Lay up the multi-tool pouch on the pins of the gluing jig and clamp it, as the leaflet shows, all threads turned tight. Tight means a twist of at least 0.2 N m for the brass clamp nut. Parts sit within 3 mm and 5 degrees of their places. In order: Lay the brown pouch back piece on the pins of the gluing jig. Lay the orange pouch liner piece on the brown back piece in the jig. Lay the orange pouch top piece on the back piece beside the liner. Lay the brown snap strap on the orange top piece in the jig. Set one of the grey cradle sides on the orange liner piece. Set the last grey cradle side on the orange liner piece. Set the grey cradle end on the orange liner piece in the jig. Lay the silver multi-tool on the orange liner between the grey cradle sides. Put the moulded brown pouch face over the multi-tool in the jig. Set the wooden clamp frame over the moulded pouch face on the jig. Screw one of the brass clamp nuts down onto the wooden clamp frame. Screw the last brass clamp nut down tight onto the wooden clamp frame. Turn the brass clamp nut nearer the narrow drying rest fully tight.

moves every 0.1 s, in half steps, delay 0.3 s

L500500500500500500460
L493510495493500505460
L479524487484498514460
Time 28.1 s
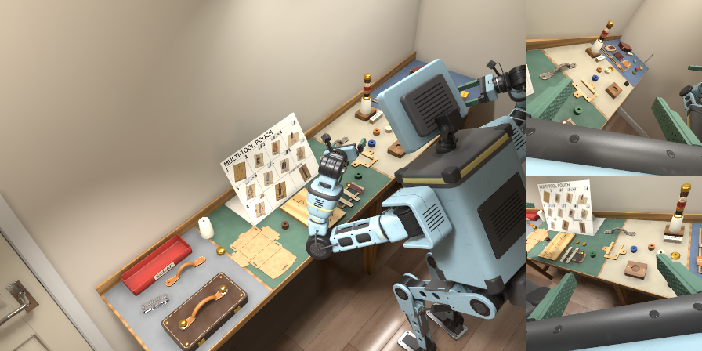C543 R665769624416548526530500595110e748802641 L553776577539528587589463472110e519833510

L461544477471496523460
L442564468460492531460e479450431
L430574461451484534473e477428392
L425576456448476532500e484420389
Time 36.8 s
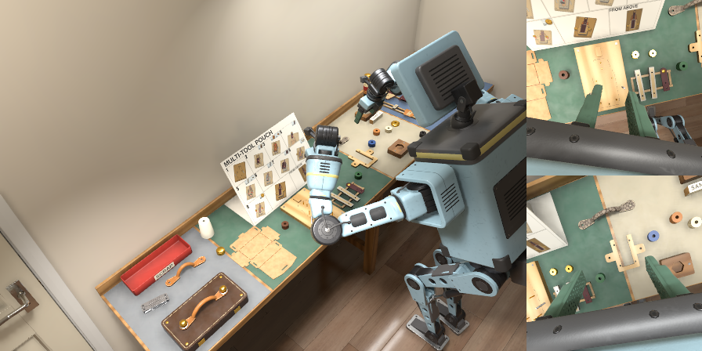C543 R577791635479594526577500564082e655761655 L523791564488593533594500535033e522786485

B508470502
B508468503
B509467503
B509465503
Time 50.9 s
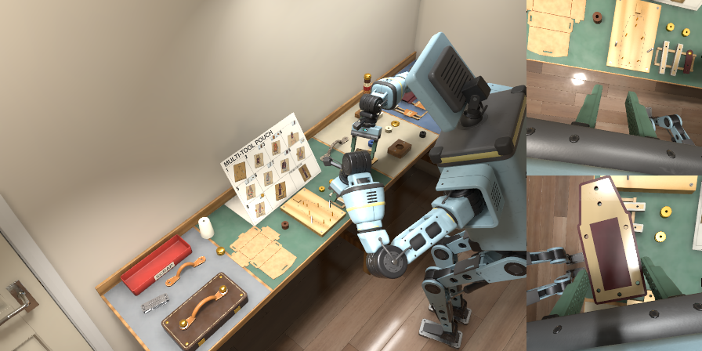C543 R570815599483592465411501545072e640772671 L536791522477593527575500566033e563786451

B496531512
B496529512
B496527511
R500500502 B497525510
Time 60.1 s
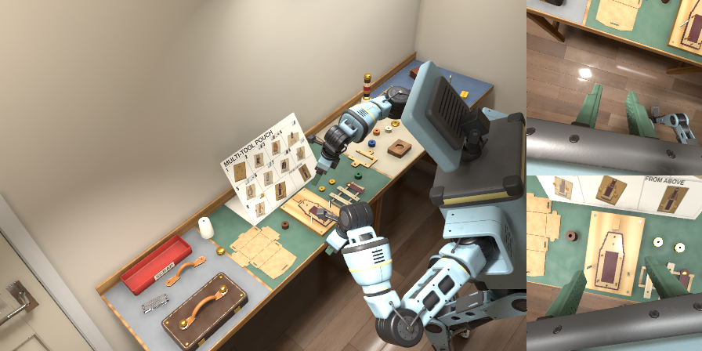C543 R523806566469594513540501592081e601756608 L526791471474593524568500574033e561786401

B499486491
B499483490
B499481489
B499479487
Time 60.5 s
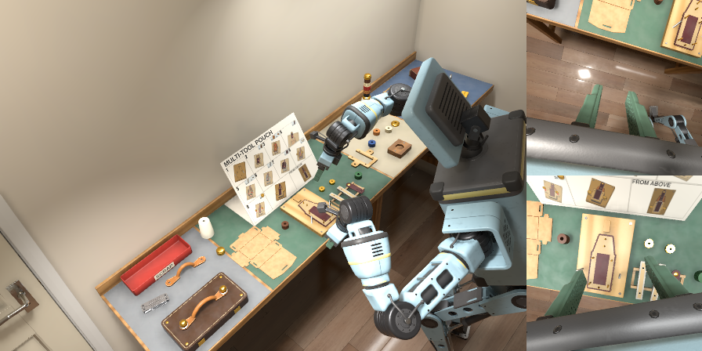C543 R526806572469594514541501591081e604756612 L527791477474593524569500572033e561786405

B499477486
B499475485
B499473484
B499471482
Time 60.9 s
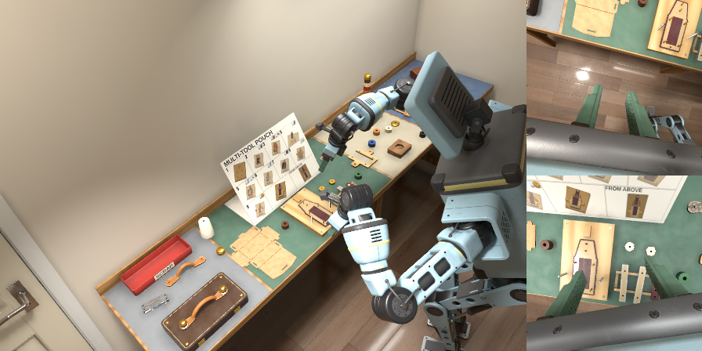C543 R532806585469594515544501590081e611756621 L530791489475593525572500570033e561786416

B498469481
B498468480
B498467480
B498465479
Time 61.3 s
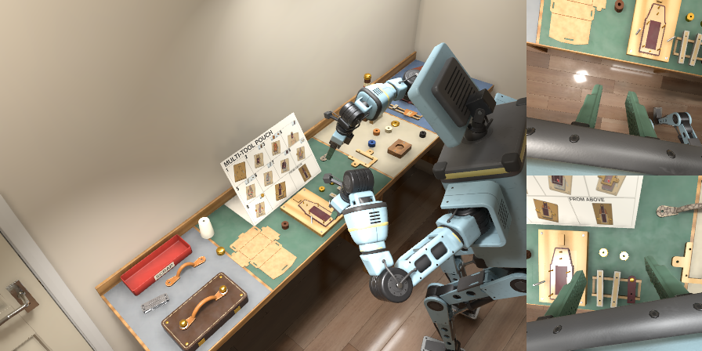C543 R543806605470594516550501587081e626756638 L536791510477594527576500565033e562786436

B498464478
B498463477
B498462477
B498461477
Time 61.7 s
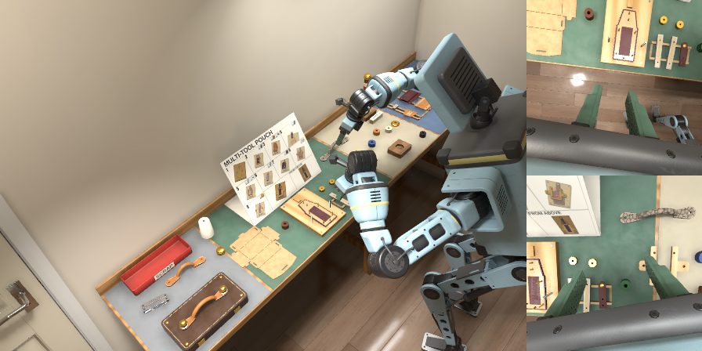C543 R557806626471594518555501583081e641756654 L543791531478593528580500560033e565786456

B498461476
B498460476
B498460476
B498460476
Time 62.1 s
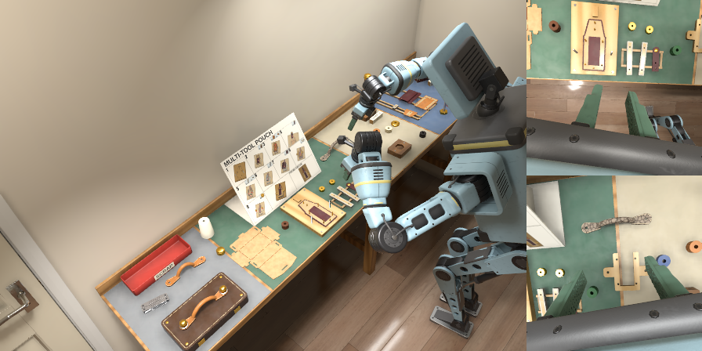C543 R572806646473594520560501580081e655756666 L552791552480594529583500555033e568786473

B498461475
B498461476
B498461476
B498461477
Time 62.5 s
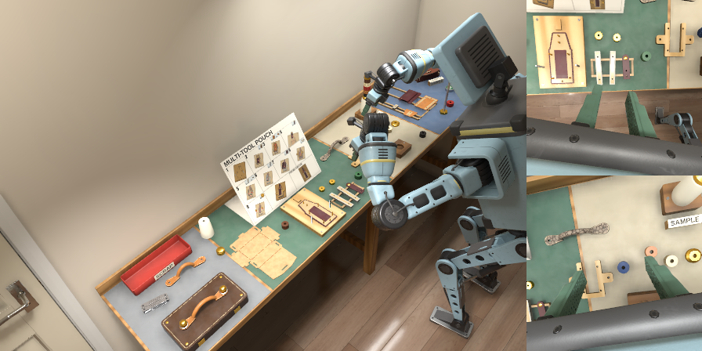C543 R593806671474594522567501575081e680756686 L565791579483594531588500548033e576786501

B498462477
B498463478
B498464478
B498466479
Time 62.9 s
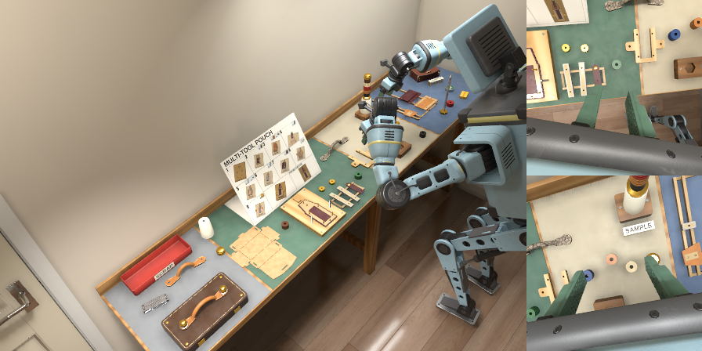C543 R612806690476594524572501570081e701756699 L578791601485594532591500542033e583786523

B498467480
B498468481
B499470482
B499472483
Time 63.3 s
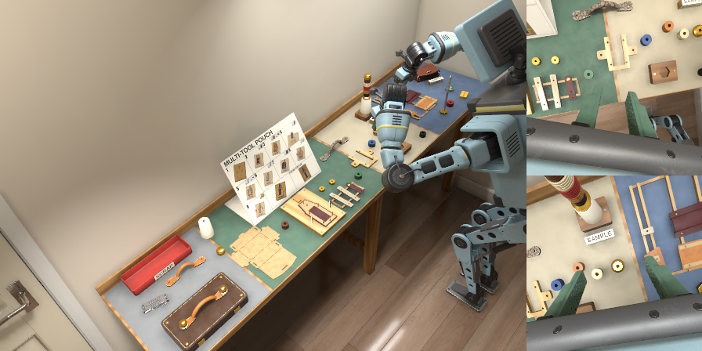C543 R629806705477594525576501565081e715756707 L590791618487594533593500537033e590786537

B499474484
B499475485
B499477486
B499480487
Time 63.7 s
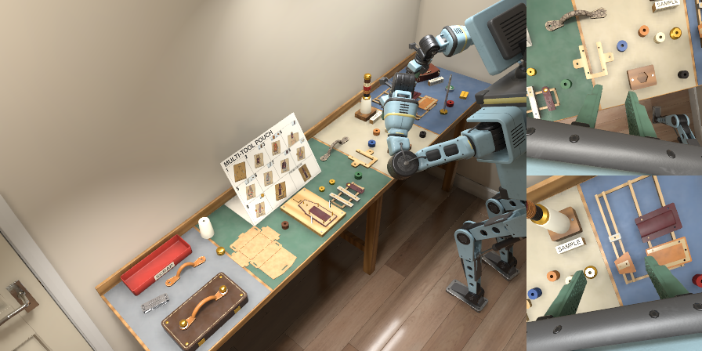C543 R648806720479594527579501561081e736756718 L603791635489594534595500531033e599786557

B499482489
B499484491
B499487492
B500490493
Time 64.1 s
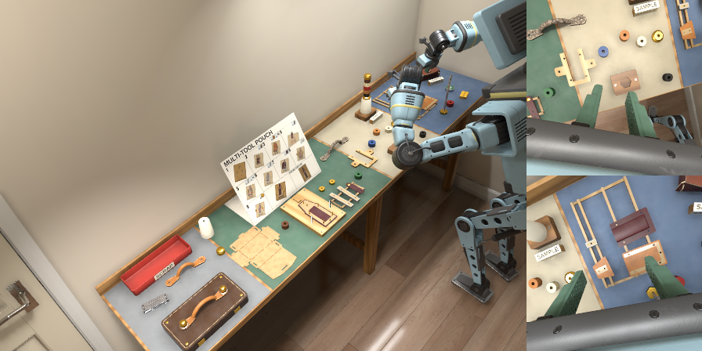C543 R660806728480594527582501557081e749756723 L613791645490594534596500527033e605786567

B500492495
B500494497
B500496498
hold
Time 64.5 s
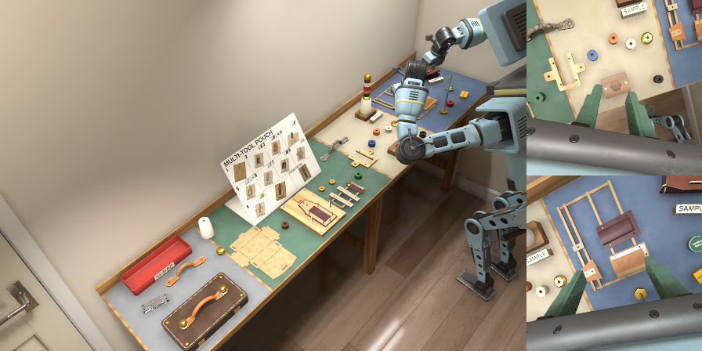C543 R666806732480594528583501556081e754756725 L617791650491593534597500525033e608786572

hold
hold
R507506505498482498500
R517510510495462493500
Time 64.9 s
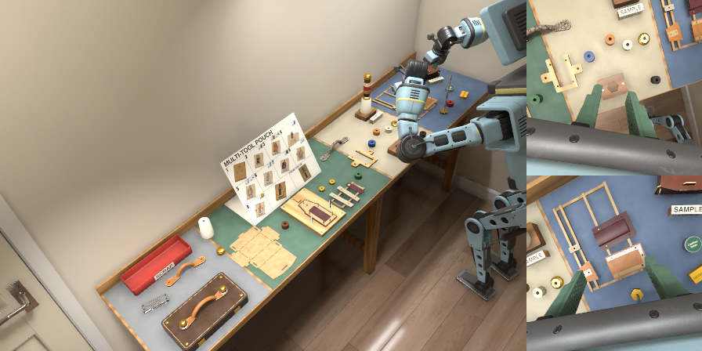C543 R668806734481594528583501555081e756756726 L619791652491593534597500525033e609786574

R519512512493450493500
R515510508493442495500
R513512506492438497500
R513510506494438497500
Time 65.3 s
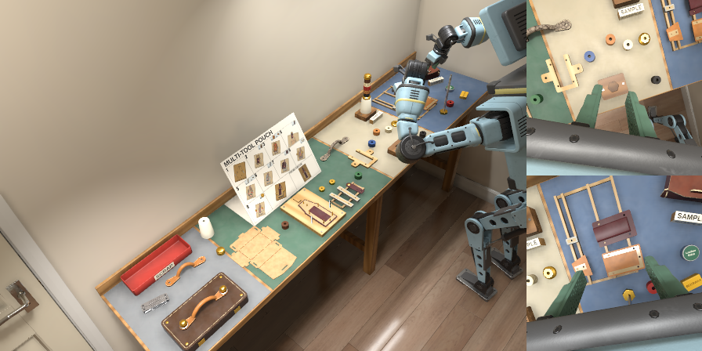C543 R671808735478596520568500574081e760759729 L619791652491593534597500525033e609786574

R515510508496438499500
R513510508496436503500
R513512506495436505500
R513512506497438508500
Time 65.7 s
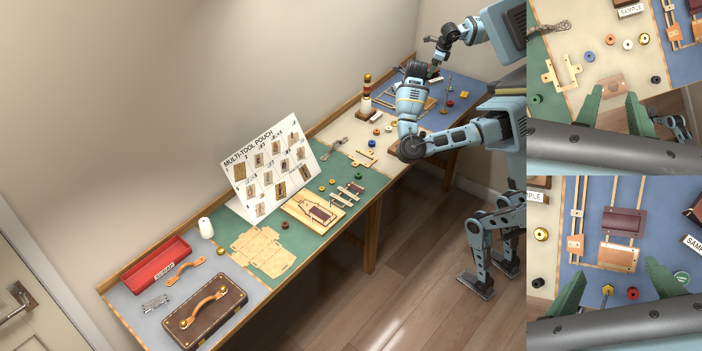C543 R673810736474596506533503594081e765762732 L619791652491593534597500525033e609786574

R511514505497438510500
R510516503498438512500
R508516501498438516500
R508520501498440518500
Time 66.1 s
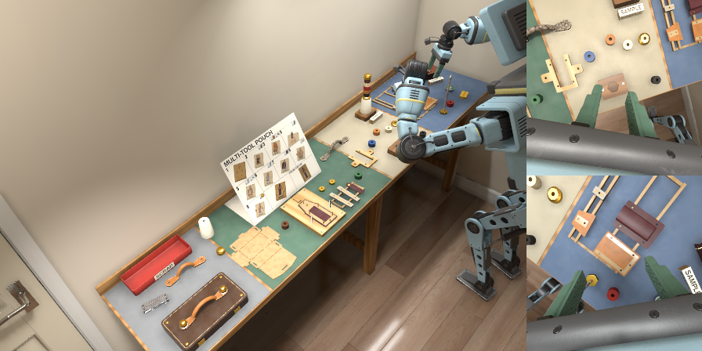C543 R676812738470595489486506599081e769768734 L618791652491593534597500525033e609786574

R506528501500448516500
R502540498500458514500
R500562498501474508500
R500584500
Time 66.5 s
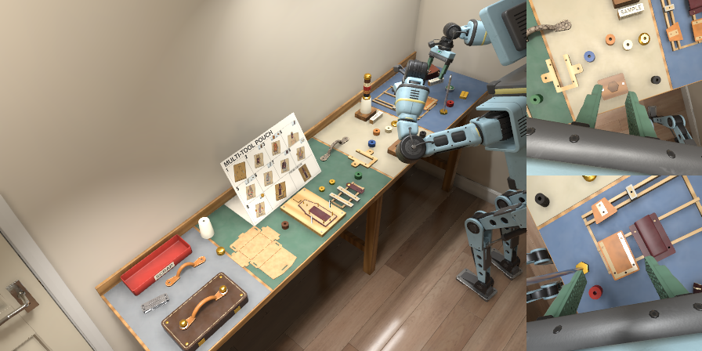C543 R678816738467591473443504582081e771775735 L619791652491593534597500525033e609786574

R500594500
R500590500
R502570500
R502548502
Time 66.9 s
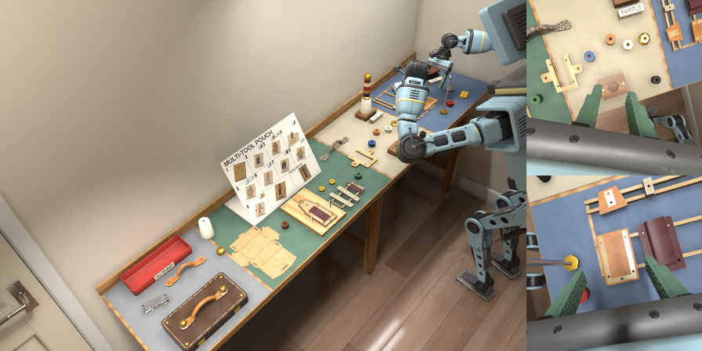C543 R678834738467589468431500572081e771786734 L618791652491593534597500525033e609786574

R500522502
hold
R500498500
hold
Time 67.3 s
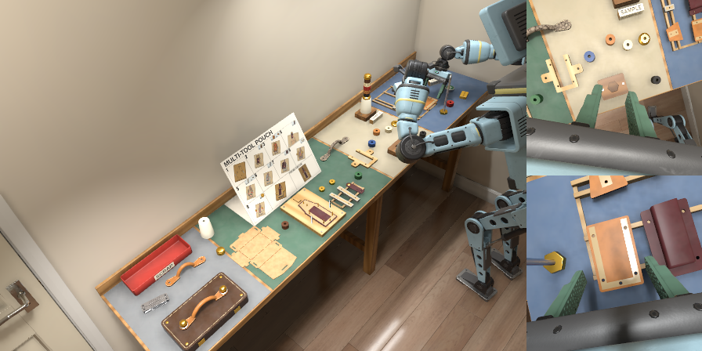C543 R678845738467589468431500573081e771792733 L619791652491593534597500525033e609786574

R500502500
R494510497500498500500
R491520495e491502495
R493524495500498500500
R496522498
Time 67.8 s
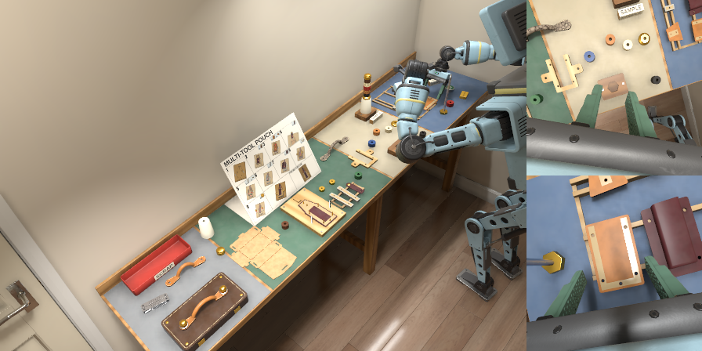C543 R678845738467589468431500573081e771792733 L619791652491593534597500525033e609786574

R498520500
R500514500
R500508500
hold
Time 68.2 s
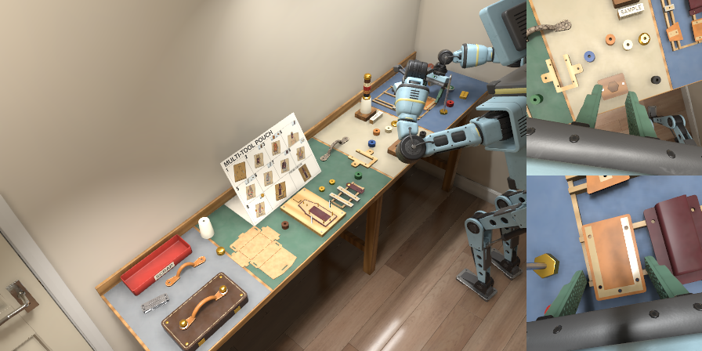C543 R677850737467589468430500572081e768793732 L619791652491593534597500525033e609786574

hold
hold
R500500500500500500487
hold
hold
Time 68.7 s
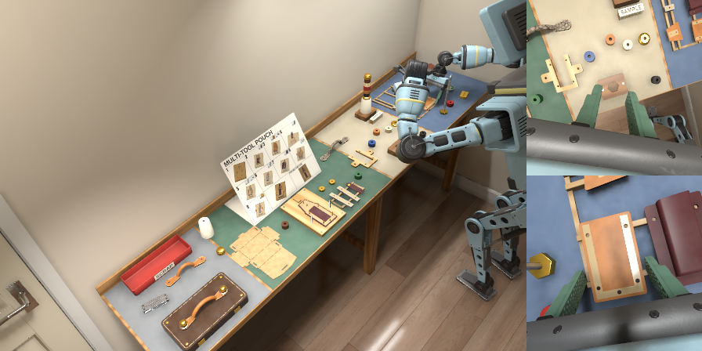C543 R677851737467589468430500572081e768794732 L619791652491593534597500525033e609786574

hold
R500488500
R500470500500500500495
R500442500
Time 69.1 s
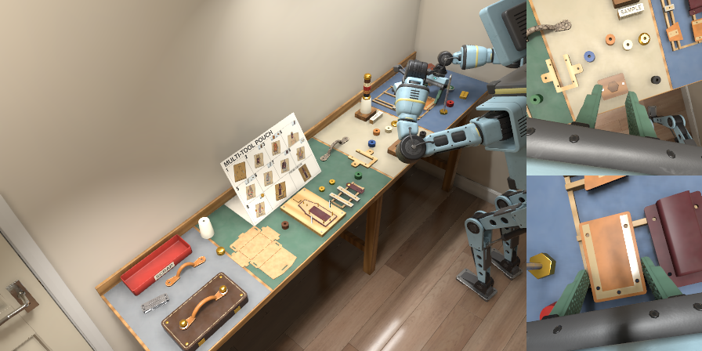C543 R677851737467589468430500572072e768794732 L619791652491593534597500525033e609786574

R500418500
R498398500
R498394498
R498392498
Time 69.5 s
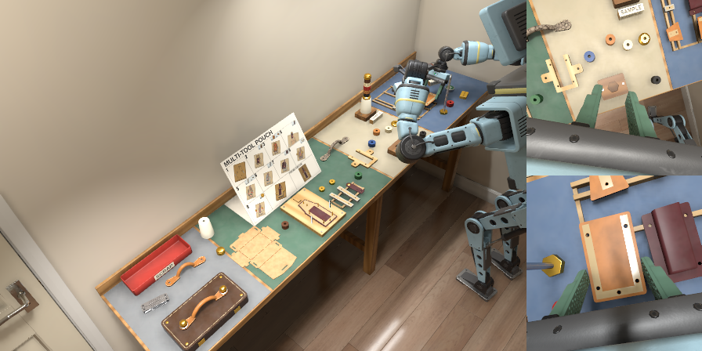C543 R677840737467589468430500572072e769788733 L619791652491593534597500525033e609786574

R500392498
R500390498498500502500
R500392500
R501398494500504498500
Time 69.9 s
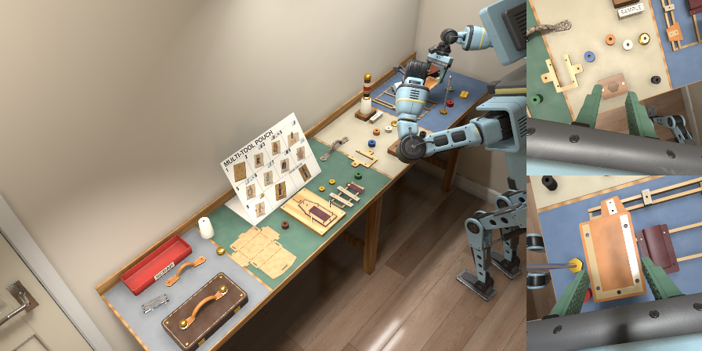C543 R677816737468589468430500571072e769777734 L618791652491593534597500525033e609786574

R502410484501512494500
R506434469501528490500
R510468451502546484500e520458503
R514492439503558480500
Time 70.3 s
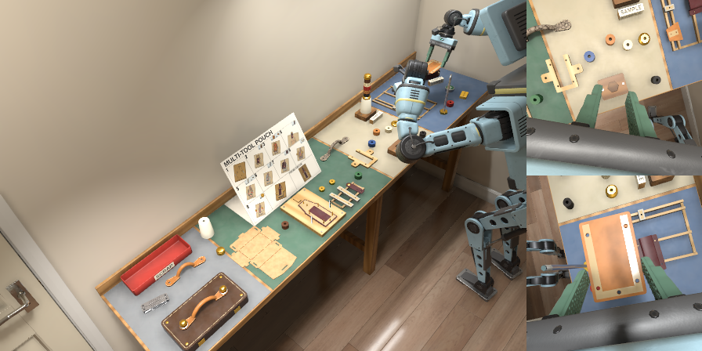C543 R677797736468589469432501573072e768768733 L618791652491593534597500525033e609786574

R516502438501562480500
R514502439502564484500
R513502441504566486500
R514500439505566489500
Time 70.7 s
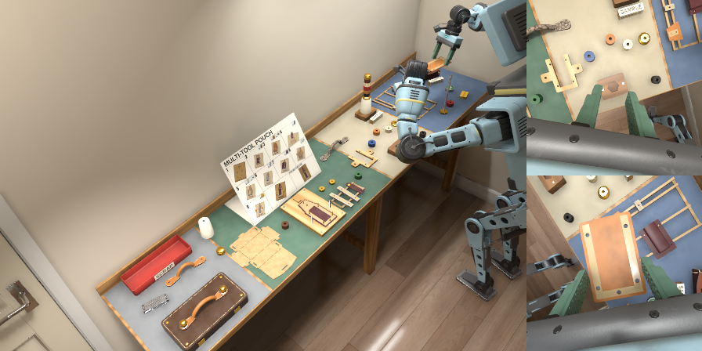C543 R680790724471594484468506594072e771757733 L619791652491593534597500525033e609787574

R516500439505566491500
R515500441507566495500
R513500441508566497500
R514500439508566499500
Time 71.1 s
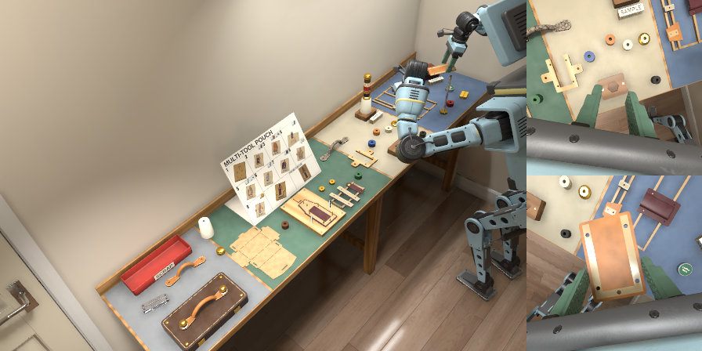C543 R683790712475597500511503599072e771751731 L619791652491593534597500525033e609787574

R514500439510566503500
R515498441511566505500e467450460
R516498439511566507500e464448453
R514498437511566511500
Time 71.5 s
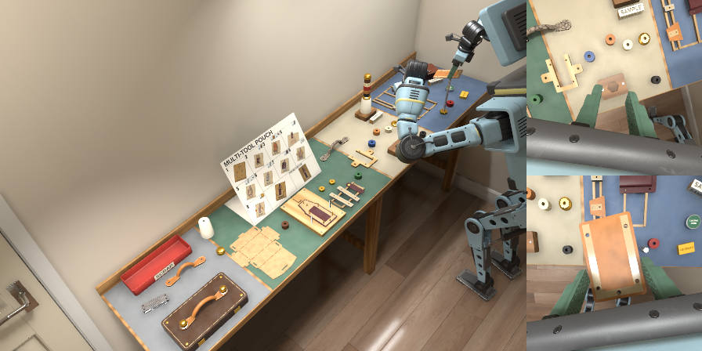C543 R686791698482596520562495578072e765740724 L618791652491594534597500525033e609787574

R514500437512564514500
R513516445512556514500
R511546457511540509500
R507574475505524507500
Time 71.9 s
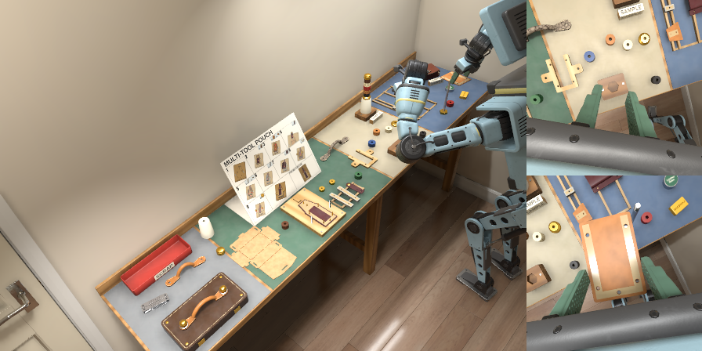C543 R689790686487593535589495545072e759732716 L619791652491593534597500525033e609786574

R501594490502510502500
R500604500e466540500
R500604502500500500500
R502588500
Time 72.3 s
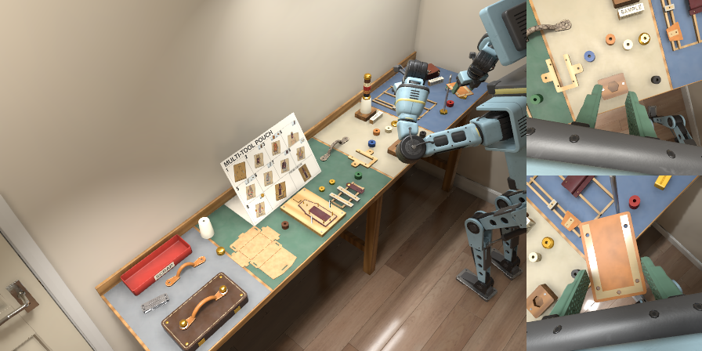C543 R691802678491589544598500520072e749730708 L618791651491593534597500525033e609786574

R502564500
R500538500
hold
R500502500
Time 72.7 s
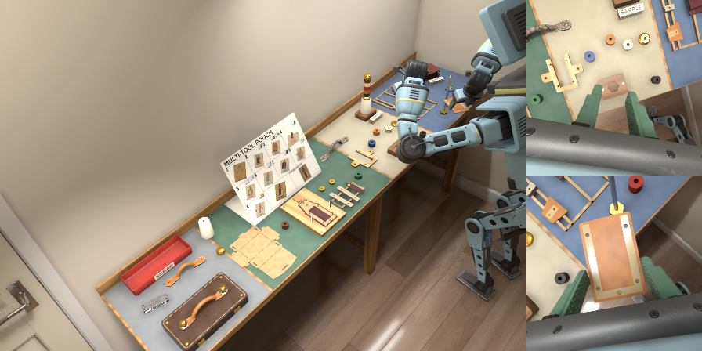C543 R692824678492590544598499520072e741741708 L618791652491593534597500525033e609786574

hold
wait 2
B500502501
B500505503
B500508504
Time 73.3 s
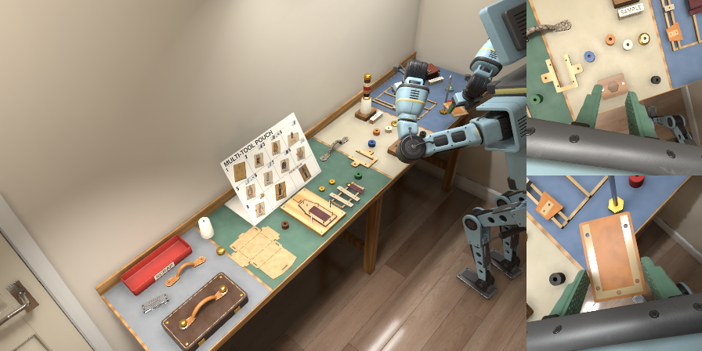C543 R691826678491590544598500520072e741742708 L619791652491593534597500525033e609786574

B500510506
B500512507
B500514508
B501517510
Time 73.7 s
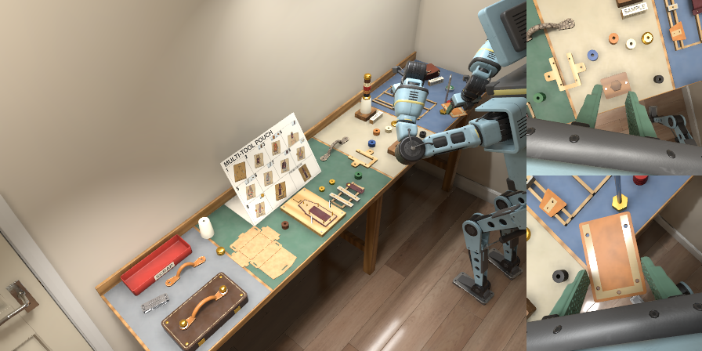C543 R688826675491590543598500521072e737742706 L615791648491593534597500526033e607786571

B501519511
B500521512
B500524514
B500526515
